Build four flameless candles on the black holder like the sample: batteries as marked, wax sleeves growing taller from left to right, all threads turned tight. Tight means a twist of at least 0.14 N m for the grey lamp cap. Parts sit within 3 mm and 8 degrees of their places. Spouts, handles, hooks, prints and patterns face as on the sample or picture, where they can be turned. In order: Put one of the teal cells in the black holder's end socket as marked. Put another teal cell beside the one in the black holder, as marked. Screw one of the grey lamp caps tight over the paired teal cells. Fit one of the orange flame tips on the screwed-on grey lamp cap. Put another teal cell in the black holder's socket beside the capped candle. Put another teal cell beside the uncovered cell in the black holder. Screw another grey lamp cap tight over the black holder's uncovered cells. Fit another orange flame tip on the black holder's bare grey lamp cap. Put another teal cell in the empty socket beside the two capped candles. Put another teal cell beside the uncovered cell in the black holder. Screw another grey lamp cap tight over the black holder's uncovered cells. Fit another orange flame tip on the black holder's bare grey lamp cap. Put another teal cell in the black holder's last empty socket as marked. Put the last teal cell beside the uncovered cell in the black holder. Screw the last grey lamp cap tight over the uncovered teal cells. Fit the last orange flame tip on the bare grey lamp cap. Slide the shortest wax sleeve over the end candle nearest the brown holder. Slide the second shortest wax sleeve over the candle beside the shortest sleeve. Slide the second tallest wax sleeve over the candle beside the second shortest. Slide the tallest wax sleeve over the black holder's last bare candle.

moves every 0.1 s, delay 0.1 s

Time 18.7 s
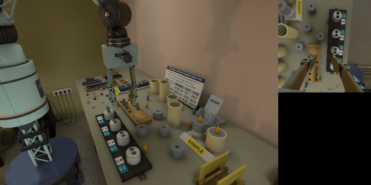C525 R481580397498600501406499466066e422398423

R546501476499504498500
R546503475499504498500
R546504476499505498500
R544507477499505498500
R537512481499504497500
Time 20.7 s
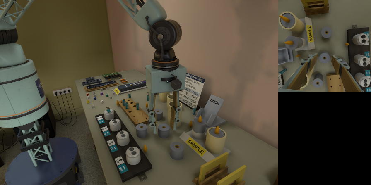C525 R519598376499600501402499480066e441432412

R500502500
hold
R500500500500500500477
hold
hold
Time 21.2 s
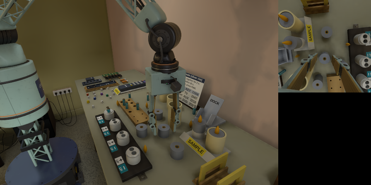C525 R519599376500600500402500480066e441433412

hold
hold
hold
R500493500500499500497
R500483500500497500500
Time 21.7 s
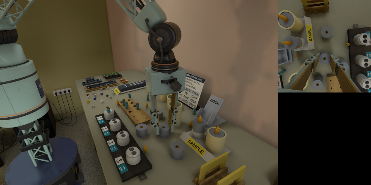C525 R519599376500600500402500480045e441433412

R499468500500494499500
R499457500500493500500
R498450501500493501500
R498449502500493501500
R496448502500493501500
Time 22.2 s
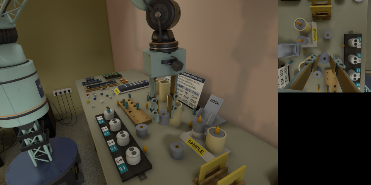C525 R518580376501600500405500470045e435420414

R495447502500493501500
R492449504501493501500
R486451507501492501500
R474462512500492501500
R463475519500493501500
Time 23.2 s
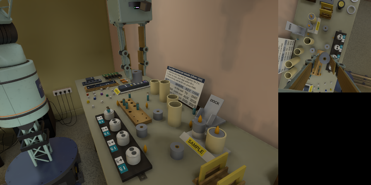C525 R491542390502600499417501445045e407382428

R453490523501493503500
R453490523501493503500
R455494522501493502500
R464515517501493502500
R475537512501493503500
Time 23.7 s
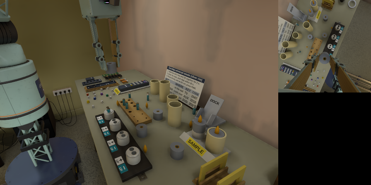C525 R466537403502600499425501434045e390367437

R486551507501493503500
R491553504501493502500
R495552502501493501500
R498551501500493500500
R498544501500493500500
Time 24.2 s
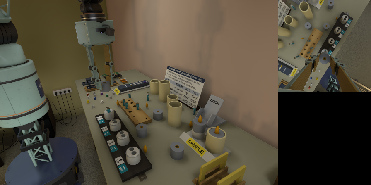C525 R458559407500600500434500425045e402377432

R498536501500493500500
R500525500500494499500
R500515500500496499500
hold
R500501500
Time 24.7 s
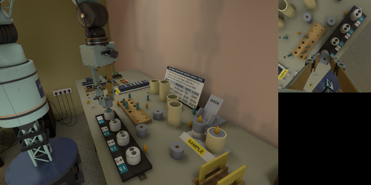C525 R458580407500600500444500417045e413388427

hold
R500500500
hold
R500503500
R500506500
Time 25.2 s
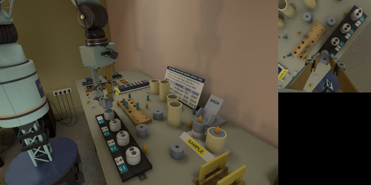C525 R458580407500600500444500417045e413388427

R500509500
R500511500
R500511500
R500509500
R500505500
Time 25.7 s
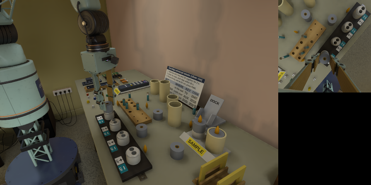C525 R458586408500600500444500417045e416392425

hold
R500501500
hold
hold
R500502500500508500500
R500503500500518500500
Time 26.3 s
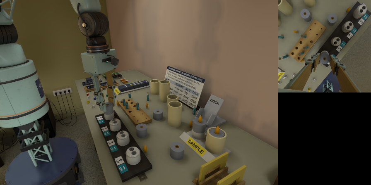C525 R458587407500600500443500418045e417393425

R500503500500528500500
R500503500500536500500
R500503500500540500500
R500503500500540500500
R500503500500540500500
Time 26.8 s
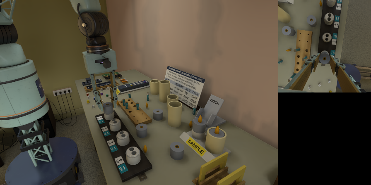C525 R458587407500600500406500465045e417393425

R500503500500540500500
R500503500500540500500
R500503500500540500500
R500503500500541500500
R500502500500541500500
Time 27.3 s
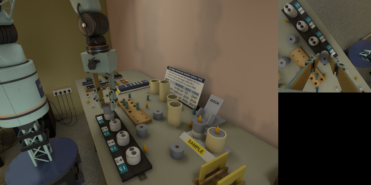C525 R458587407500600500405500533045e417393425

R499502500500540500500
R499502500500540500500
R499502500500540500500
R499502500500540500500
R499502500500540500500
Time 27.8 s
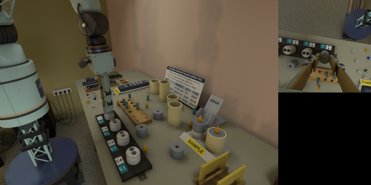C525 R458587407500600500461500592045e417393425

R499502500500540500500
R499502500500540500500
R499502500500541500500
R499502500500541500500
R499502500500540500500
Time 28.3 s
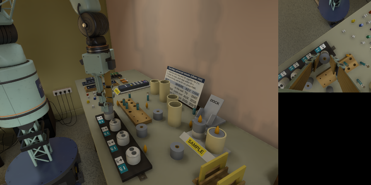C525 R458587407500600500537500593045e417393425

R499502500500540500500
R499502500500540500500
R499502500500540500500
R499502501500540500500
R499502501501540500500
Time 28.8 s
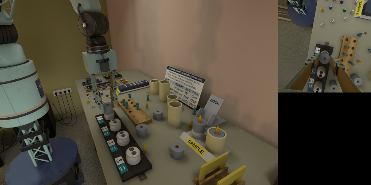C525 R458587407500600499591500542045e417393425

R499502500501540500500
R499502500500540500500
R500502501500541500500
R500502501500541500500
R500501501500540500500
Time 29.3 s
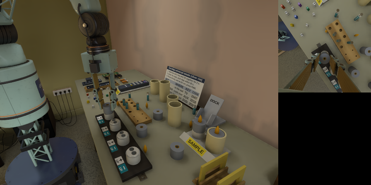C525 R458587407500600500597500475045e418393425

R500501500500540500500
R500501500501540499500
R500501500500540499500
R500501500500540500500
R500501501500540500500
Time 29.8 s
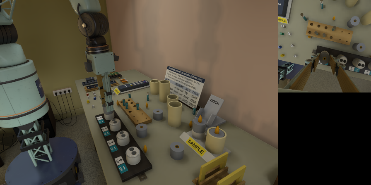C525 R458587407500600500545500411045e417393425

R500501500500540500500
R500501500500540500500
R500501500500535500509
R500501500500519500500
R500501500500505500500
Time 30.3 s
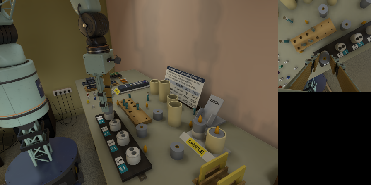C525 R458587407500600500478500403045e418393425

hold
R500500500500495500500
R500500500500479500500
R500500500500465500500
R500500500500460500500
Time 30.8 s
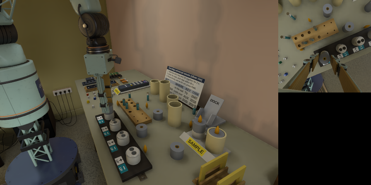C525 R458587407500600500490500400054e418393425

R500500500500460500500
R500500500500460500500
R500500500500460500500
R500500500500460500500
R500500500500460500500
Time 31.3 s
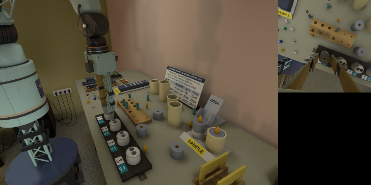C525 R458587407500600500568500427054e418393425

R500500500500460500500
R500500500500460500500
R500500500500460500500
R500500500500460500500
R500500500500460500500
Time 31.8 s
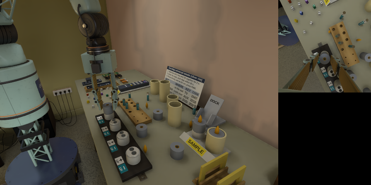C525 R458587407500600500600500496054e418393425

R500500500500460500500
R500500500500460500500
R500500500500460501500
R500500500500460501500
R500500500500461500500
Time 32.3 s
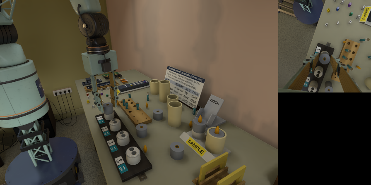C525 R458587407500600500574500567054e418393425

R500500500500461499500
R500500500500460500500
R500500500500460500500
R500500500500461500500
R500500500500472500500
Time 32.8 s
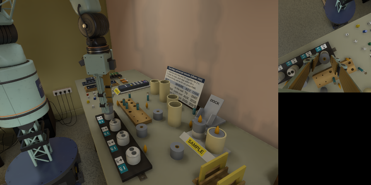C525 R458587407500600500514500599054e418393425

R500500500
R500500500500498500500
R500500500500500500488
hold
hold
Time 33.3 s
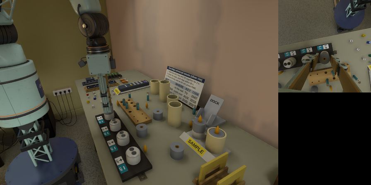C525 R458587407500600500489500599051e418393425

hold
hold
hold
R500500500500508500500
R500501500500518500500
R500501500500529500500
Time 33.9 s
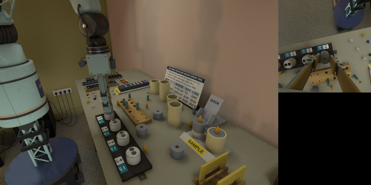C525 R458587407500600500494500600045e418393425

R500501500500537500500
R500501500500540500500
R500501500500540500500
R500501500500540500500
R500501500500540500500
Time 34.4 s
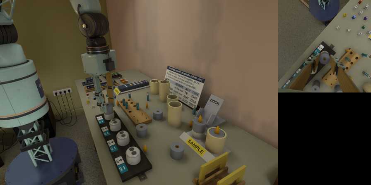C525 R458587407500600500550500586045e418393425

R500501500500540500500
R500501500500540500500
R500501500500540500500
R500500500500540500500
R500500500500540500500
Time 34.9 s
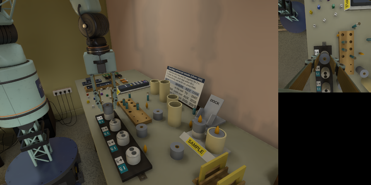C525 R458587407500600500598500519045e418393425

R500500500500540500500
R500500500500540500500
R500500500500540500500
R500500500500540500500
R500500500500540500500
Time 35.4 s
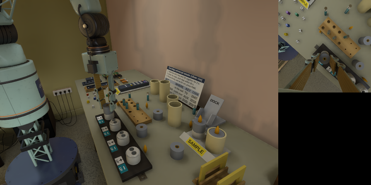C525 R458588407500600500583500445045e418393425

R500500500500540500500
R500500500500540500500
R499500500500540500500
R499500500500540500500
R500500500500540500500
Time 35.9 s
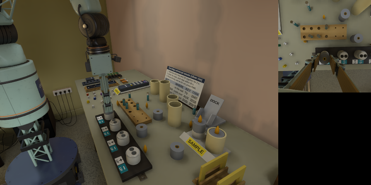C525 R458588407500600500521500402045e418393425

R500500500500532500509
R500500500500516500500
hold
hold
R500500500500491500500
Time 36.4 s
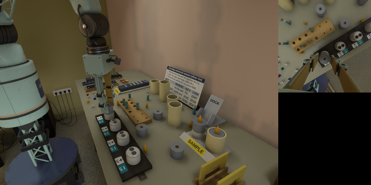C525 R458588407500600500475500403055e418393425

R500500500500476500500
R500500500500465500500
R500500500500461500500
R500500500500460500500
R500500500500460500500
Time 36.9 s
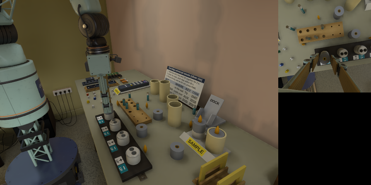C525 R458588407500600500522500403055e418393425

R500500500500461500500
R500500500500461500500
R500500500500461500500
R500500500500461500500
R500500500500461500500
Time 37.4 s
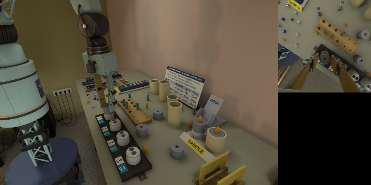C525 R458588407500600500584500445055e418393425

R500500500500461500500
R500500500500461500500
R500500500500461500500
R500500500500461500500
R500500500500460500500
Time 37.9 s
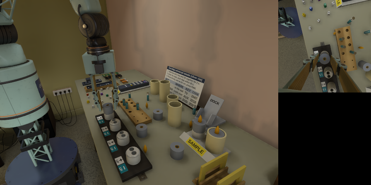C525 R458588407500600500598500518055e418393425

R500500500500460500500
R500500500500461500500
R500500500500461500500
R500500500500461500500
R500500500500461500500
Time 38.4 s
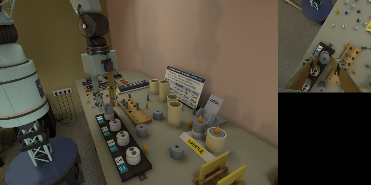C525 R458588407500600500559500581055e418393425

R500500500500461500500
R500500500500461500500
R500500500500461500500
R500500500500461500500
R500500500500468500500
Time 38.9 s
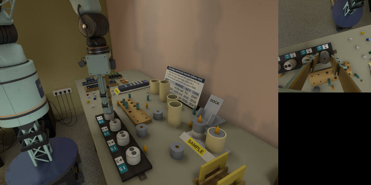C525 R458588407500600500487500599055e418393425

R500500500500484500500
hold
hold
R500500500500500500488
hold
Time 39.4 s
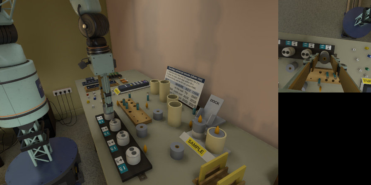C525 R458588407500600500459500591055e418393425

hold
hold
hold
hold
R499500500500504500500
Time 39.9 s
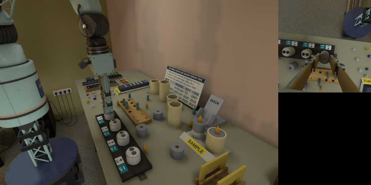C525 R458588407500600500458500591045e418393425

R499501500500512500500
R499501500500522500500
R500501500500532500500
R500501500500537500500
R499501500500539500500
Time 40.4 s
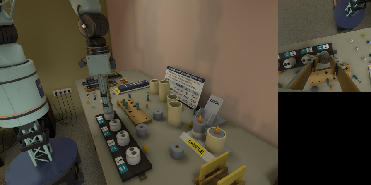C525 R458588407500600500497500600045e418393425

R499501500500540500500
R499501500500540500500
R500501500500540501500
R500501500500540501500
R500501500500540500500
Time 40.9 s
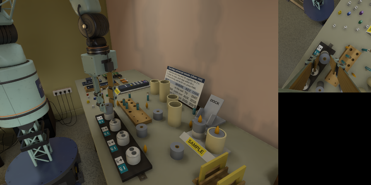C525 R458588407500600500567500574045e418393425

R499501500499539500500
R500501500500539500500
R500500500501540500500
R500500500501540500500
R500500500500539500500
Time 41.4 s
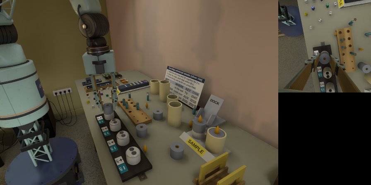C525 R458588407500600501600500507045e418393425

R500500500499539500500
R500500501500540500500
R500500501501540500500
R500500500501540499500
R500500500500539500500
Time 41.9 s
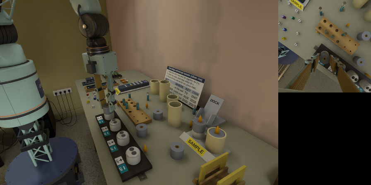C525 R458588407500600500582500442045e418393425

R500500500500539501500
R500500500500540500500
R500500500500539499500
R500500500500527500500
hold
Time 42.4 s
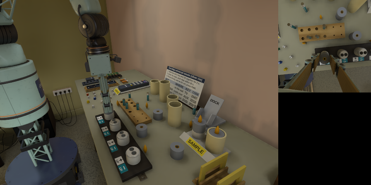C525 R458588407500600500516500401046e418393425

R500500500500503500500
hold
R500500500500502500511
hold
hold
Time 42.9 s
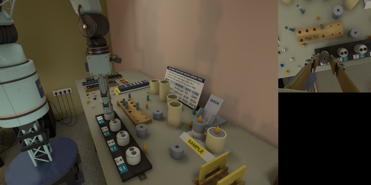C525 R458588407500600500512500401051e418394425

hold
hold
hold
R500492500
R501484501500498500500
R508476505500492500500
